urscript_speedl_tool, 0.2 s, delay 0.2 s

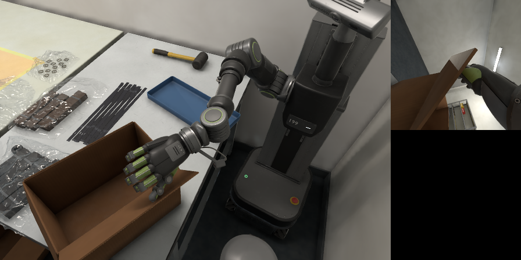R -114 525 308, -76 65 -5, -38 -51 -77, 0, tips 61 88 73, 26 81 95, 5 85 100, -15 79 95, -35 70 82. Camera 797, 2 75 66, 100 -2 0

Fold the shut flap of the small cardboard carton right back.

speedl(in_tool([0.199, -0.037, 0.030, 0.07, -0.09, -0.07]), a=5)
rq_move(255)
set_thumb([-0.003, -0.002, 0.006])
set_index([0.000, 0.000, 0.000])
set_middle([0.000, 0.000, 0.000])
set_ring([0.000, 0.000, 0.000])
set_little([0.000, 0.000, 0.000])
